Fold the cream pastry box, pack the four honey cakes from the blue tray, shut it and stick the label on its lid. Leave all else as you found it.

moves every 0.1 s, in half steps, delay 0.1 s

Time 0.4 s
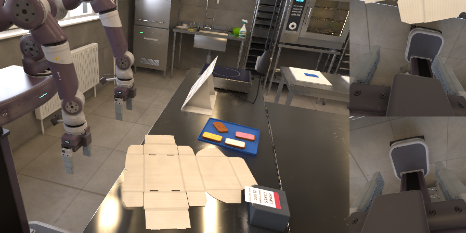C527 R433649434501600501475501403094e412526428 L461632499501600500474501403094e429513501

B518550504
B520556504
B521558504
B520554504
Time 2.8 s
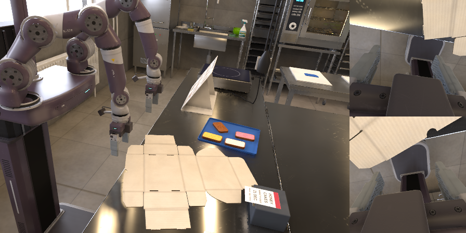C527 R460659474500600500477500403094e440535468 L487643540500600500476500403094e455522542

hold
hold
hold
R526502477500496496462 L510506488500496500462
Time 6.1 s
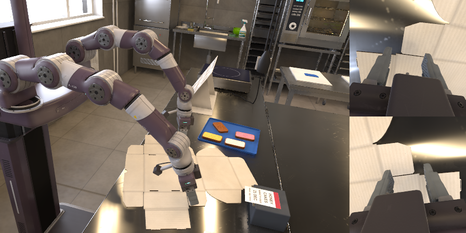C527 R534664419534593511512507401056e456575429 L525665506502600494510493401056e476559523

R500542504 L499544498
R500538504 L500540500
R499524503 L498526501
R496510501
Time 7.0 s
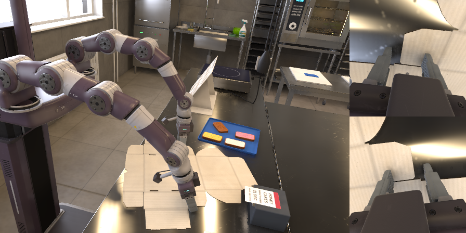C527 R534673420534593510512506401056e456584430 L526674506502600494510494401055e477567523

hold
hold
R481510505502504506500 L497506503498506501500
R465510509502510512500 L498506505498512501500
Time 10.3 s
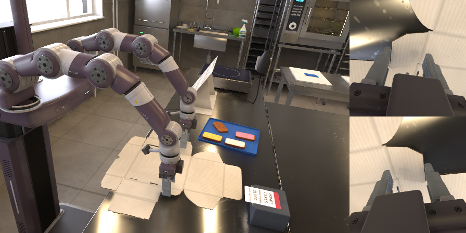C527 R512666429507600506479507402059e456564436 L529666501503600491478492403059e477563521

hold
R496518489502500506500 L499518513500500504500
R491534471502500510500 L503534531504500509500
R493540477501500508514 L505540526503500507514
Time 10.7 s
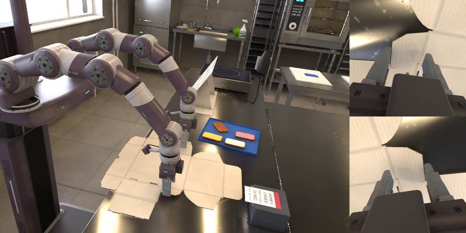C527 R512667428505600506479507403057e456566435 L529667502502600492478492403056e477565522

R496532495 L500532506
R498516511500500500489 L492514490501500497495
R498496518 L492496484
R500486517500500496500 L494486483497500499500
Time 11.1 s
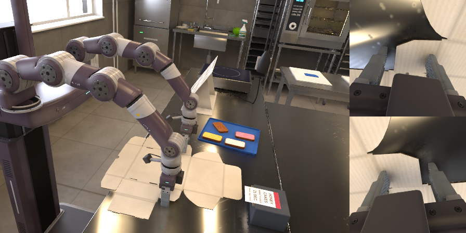C527 R512674426501600507479507403063e457574434 L529673504499600493478493403070e478571522

R502474512500500494500 L496474489497500497500
R503460518503500490500 L494464485494500496500
R503452525505500490500 L492454479493500492500
R505450535504500488500 L490450467491500493500
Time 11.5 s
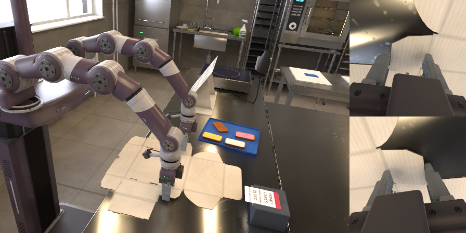C527 R512669428505600507479508403059e456568435 L529669502501600492478492403058e477566522

R506454545506500487500 L486452458489502493500
R509462557515500488500 L486462445484502497500
R510474560522498492483 L486474441477502502484
R510492556530496495500 L485492444471502509500
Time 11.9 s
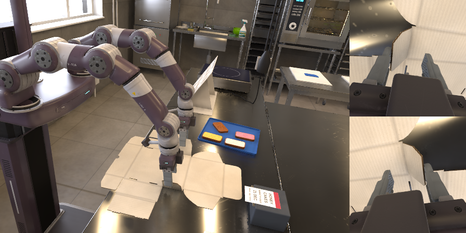C527 R514659437514598512480514403057e454557439 L527659493506599484477486404056e474557519

R510510550535496497481 L488510451466502513475
R508528544533498502500 L488530457471502513500
R507542536526498505500 L493542464477502513500
R504550528514500503500 L492550473486502509500
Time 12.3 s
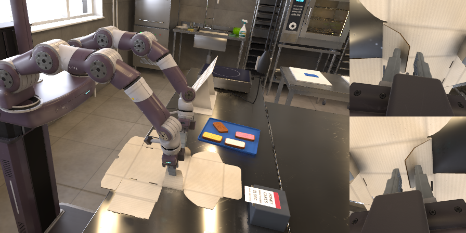C527 R516661448515593533482535408026e455563438 L524661483498594465478465409026e475562520

R502548523 L493548481495500504500
R499532513502500499500 L494530489
R497508503 L497506499
R494476489 L500478511
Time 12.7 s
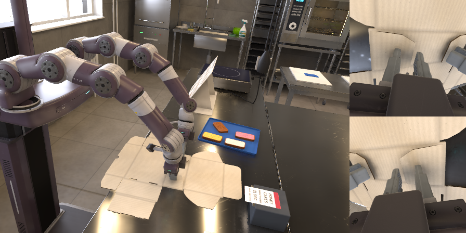C527 R518670452513591539482540410026e457573438 L524670478494592460479460411026e477572519

R493452475497500497518 L502452523500500496518
R489444459474502495500 L507444540520498484500
R483452449454504496522 L506452555539496474518
R481466443449504500500 L506466562547496478500
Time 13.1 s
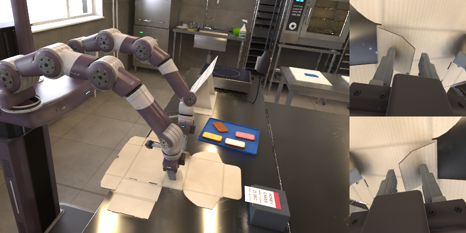C527 R517663447515593532482535408044e455564438 L525663483499594465478465409044e476563520

R476480447456504508500 L503480559542498486500
R444492476470502518500 L481492541532498499500
R407498509483496523460 L451498523520498507538
R388498532490464519460 L429500510514500514500
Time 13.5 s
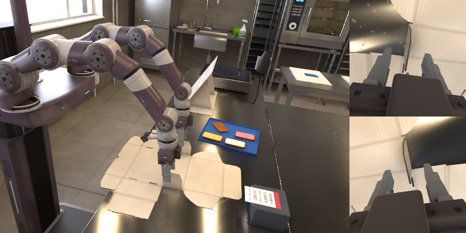C527 R509659439510599504479506402056e453554442 L524659494509599492478494403055e472554517

R385496541495430510460 L422504497512504515500
R388496544498406505484 L436514471510508509500
R395498546499396503500 L455524449506512504500
R399500549498396501500 L465528436503514501500
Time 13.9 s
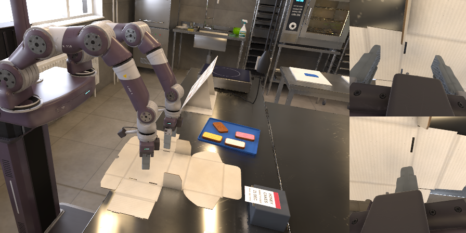C527 R487659446502600500521500402000e447543448 L510660492501600500475500403093e468551512

R399502555499400496500 L472528436502514499500
R400504568499410485500 L478534453502512499500
R401510578499420475500 L484540474500508500500
R406522578501430470500 L492534490
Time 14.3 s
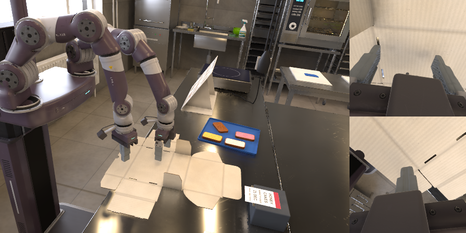C527 R466660458507600500580495440000e439536456 L504667480500600503466503406093e465557503

R414536573501440468500 L497526497
R440554550504460471500e515566550 L500522500
R465564522506482476500e535584532 L500520500
R485544506508496486500e526562512
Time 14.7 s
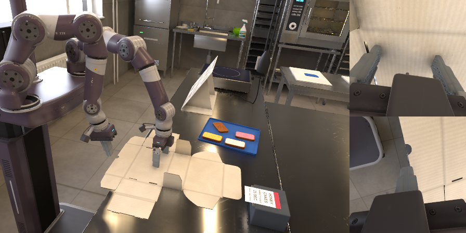C527 R450667472528596507594474478000e436543469 L503673478500600502465502406093e466562501

Re504524500 L501514502
R499500498502500499500
hold
R502504499501500497500
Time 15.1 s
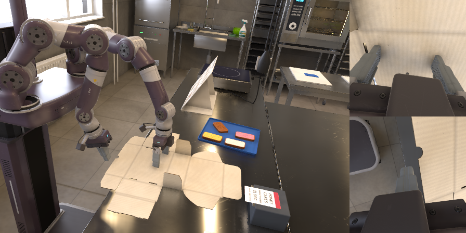C527 R448673473533594510593469479000e439551470 L503674478500600500464500407093e466563502

R506522498503498486500
R511538494503494475500
R522534492502494471500
R529518491501496474500
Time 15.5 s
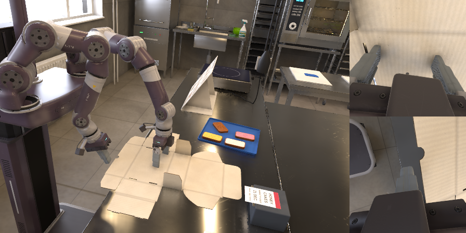C527 R449677472542590512590461481000e441558470 L503674478500600500464500407093e466563502

R521492494500498483500
R512470498
R510458498
R514454497
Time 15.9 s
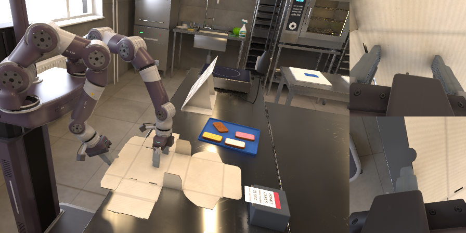C527 R453677471552584513585450483000e441562469 L503674478500600500464500407093e466563502

R516456496500502500500
R518458497
R528458496499502498500
R540454493497502499500
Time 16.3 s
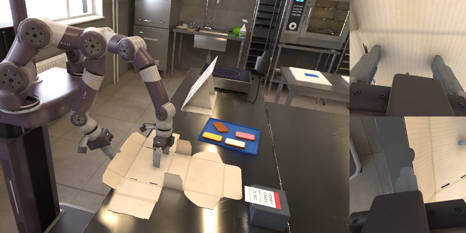C527 R455668470551585512585451482000e439551467 L503673478500600500464500407093e466563502

R554458490500500500500
R562468489503500503500
R570484488503500507500
R572500488501502515500
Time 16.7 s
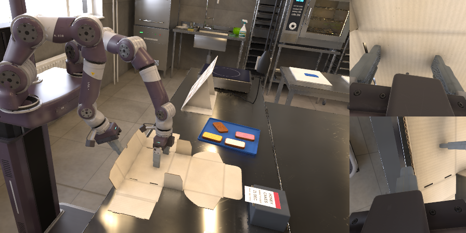C527 R464660469550586512586452482000e437541461 L503673478501600500465500406093e466563502

R570520488501502519500
R563530487503500518500
R549534488503500514500
R537536490501500508500
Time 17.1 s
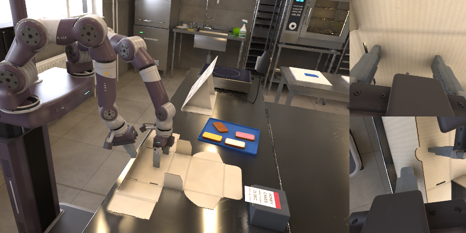C527 R478662466539591513591464481000e442542457 L503674478500600500465500406093e466563502

R525538493
R519540495500500500500
R516540496
L497514503
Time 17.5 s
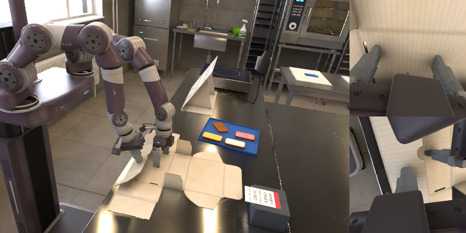C527 R482667465536592514592467481000e446547455 L503673478501600500466500406093e466564502

hold
R509532496
hold
hold
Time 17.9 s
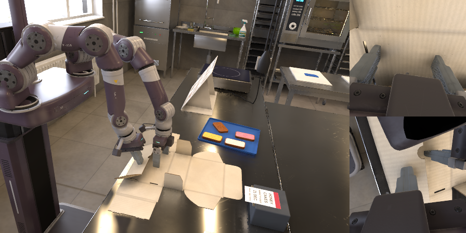C527 R483668465536592513592466481000e447548456 L503673478501600500466500406093e466563502

hold
hold
R480480499499502503500
R456448495494504507500
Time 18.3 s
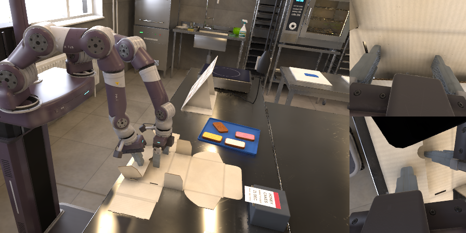C527 R484669465536592514592467481000e447549455 L503674478501600500466500406093e466563502

R421446483486504514500
R397464471482506520500
R391498454486506518500
R403524441492502514500
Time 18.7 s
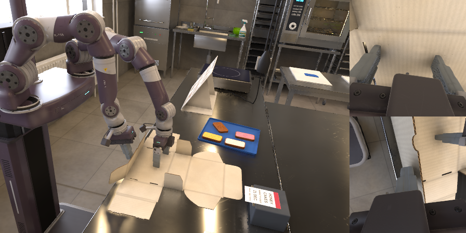C527 R472661463531595506594471480000e438537457 L503674478500600500465500406093e466563502

R431532432496502517500
R459528436495502521500
R480516458496500517500
hold
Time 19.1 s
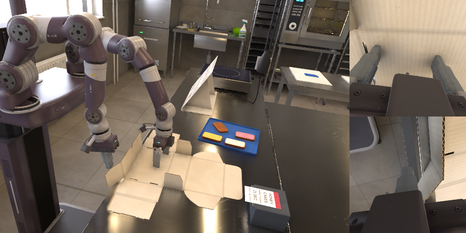C527 R454665449517599500596483479000e438540449 L503674478500600500465500406093e466563502

R497500499
hold
hold
hold
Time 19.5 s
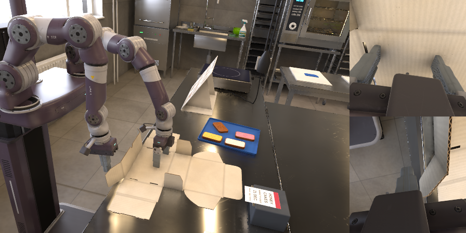C527 R453666447514599499597486480000e438540448 L503674478500600500465500406093e466563502

R501500497
hold
R502500499
hold
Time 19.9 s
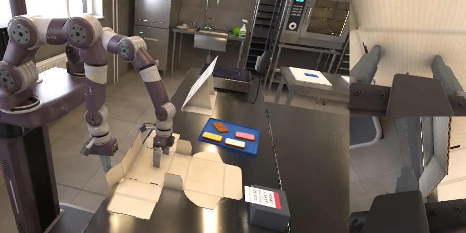C527 R453666447514599499597486480000e438540447 L503674478500600500465500406093e466563502

R500500500
hold
R510500486500500504500
R528500460501500513500e518504468
R545500443502516516500
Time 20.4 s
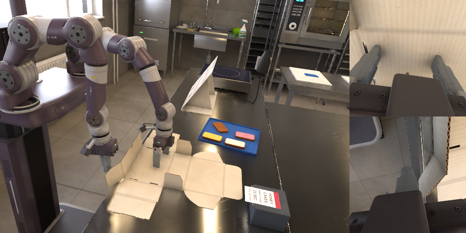C527 R454666446514599499597486480000e439540447 L503674478500600500465500406093e466563502

R553500443503544518500
R564502461506570515500
R574500481502588506500
R576502508498596501500
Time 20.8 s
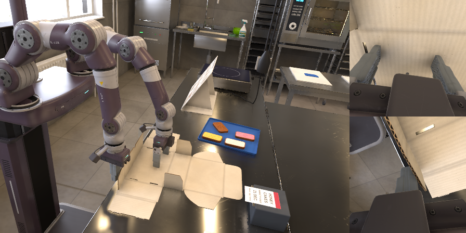C527 R465666435501600501588500453000e444543439 L503674478500600500465500406093e467563502

R573504534497598499500
R564510561499598496500
R501500502500500500500 L501500502500500500500
hold
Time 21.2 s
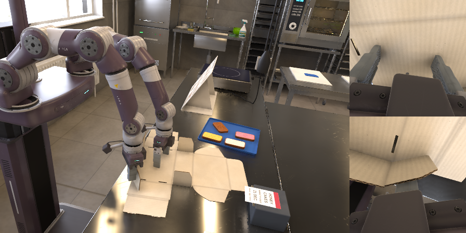C527 R478668440499600500535500406000e449548444 L504673478501600500466500406090e467563502

hold
hold
hold
R499498503
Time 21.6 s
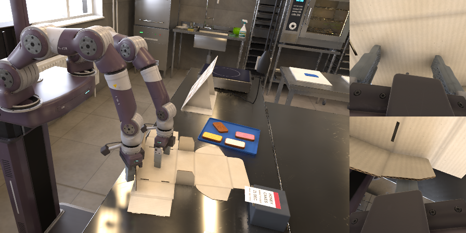C527 R476667436499600500551500414000e447546441 L504673478501600500466500406093e467562502

hold
hold
hold
hold
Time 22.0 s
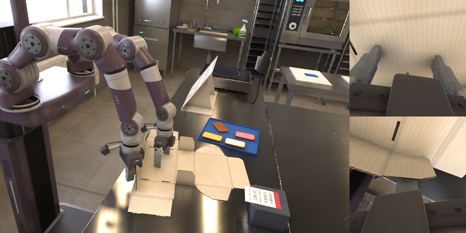C527 R476667437499600500552500414000e447546441 L504673478501600500466500406093e467562502

hold
R498504501 L499492503
R497510499 L501486504500498500500
R497514499 L517490517503484501500
R497514499499498498500 L530502529504472500500
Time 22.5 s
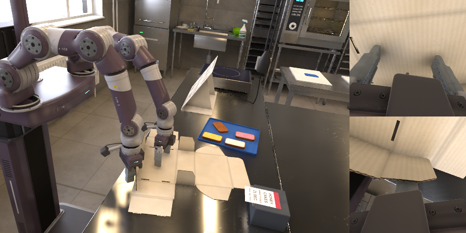C527 R476668436499600500552500414000e448547441 L505672478501600500467500405093e466561503

R497514499 L524516525504478500500
R497512499 L511522511
L501516504
hold
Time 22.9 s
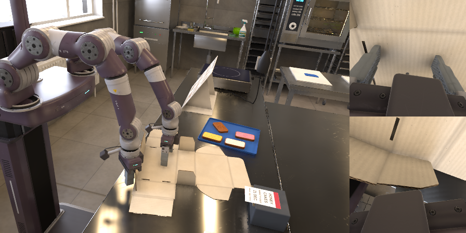C527 R475671436500600500552500415000e448549440 L509673482500600501479501402093e469565505

hold
hold
hold
hold
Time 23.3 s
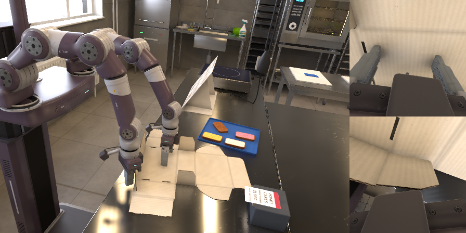C527 R476671436500600500552500415000e449550440 L509674482500600500479500402093e469565505

R511494494
R524490489500504500500
R548486497500510500500
R568486511500518500500
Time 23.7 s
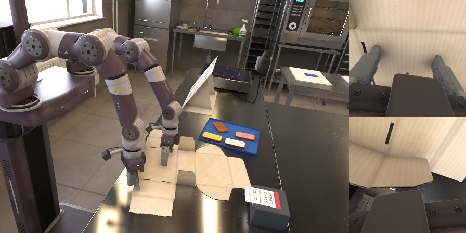C527 R479670434500600500550500414000e449550440 L509674482500600500479500402093e469565505

R568492534500532500500
R557500555499542498500
R538506578499548498500
R512512589499550498500
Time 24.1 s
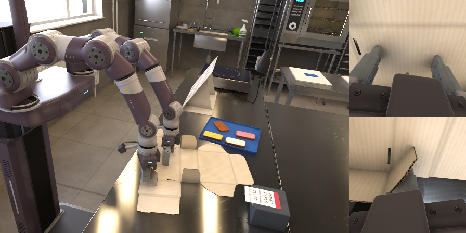C527 R491669441500600500528500404000e452554444 L510673482501600500480501402092e470565505

R479514581497548499500
R459514562500542500500
R470510533502526499500
R488508509
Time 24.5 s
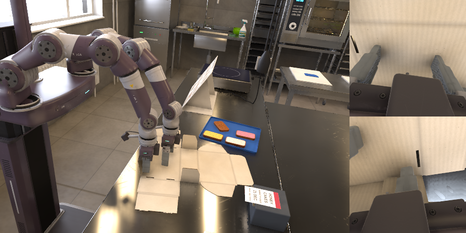C527 R489671457501600499496499400000e452554454 L510673482500600500480500402092e469565505

R512506491
R535504480
R561494468
R571484462 L496512501
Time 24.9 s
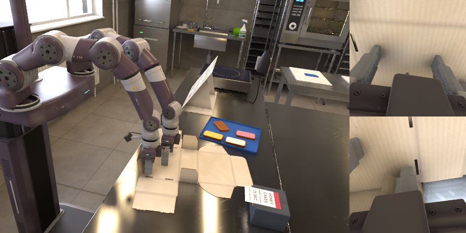C527 R493672455500600500494500400000e453557454 L510673482500600500480500402093e469565505

R554480478 L498496501
R530480501500500500540 L498476505506496500460
R513484523498500501540 L482452526502488499460
R502488538497500499540 L460436552499482498460
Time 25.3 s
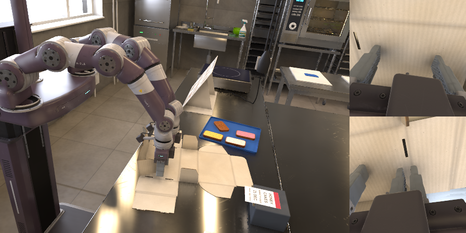C527 R504668452499600500494500400028e456560451 L510671483500600502482502402079e469563505

R494498545499500498540 L445428564497482499460
R492508541499500498540 L437426565498486501460
R491516533500500500515 L429428557499492503460
R493516526500500500500 L420434549501496502485
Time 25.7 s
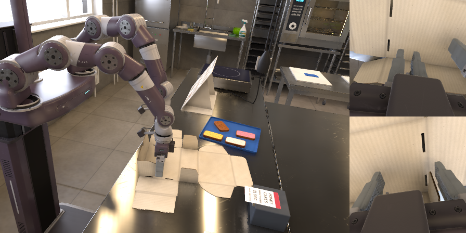C527 R503669460500600499494499400094e456560456 L499656496501600499493499400003e464544513

R494516517 L406452540
R495512510499500498500 L395476533
R496510506 L395506527
R495510504 L406532523
